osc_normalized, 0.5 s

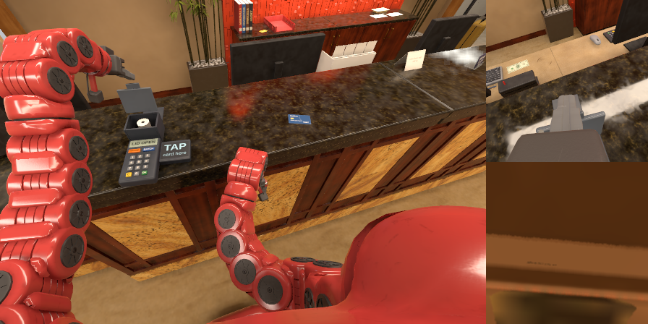R 526 -169 987, 0 0 -100, 0 -100 0, 80. L 838 132 1377, 73 -22 -65, -30 -95 -1, 0. Camera 158 -21 1700, 61 -19 -77, -29 -96 0

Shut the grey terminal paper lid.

[-0.003, 0.000, 0.001, 0.000, 0.000, 0.001, -1.00, -0.326, 0.045, -0.154, 0.012, 0.030, -0.004, 1.00]
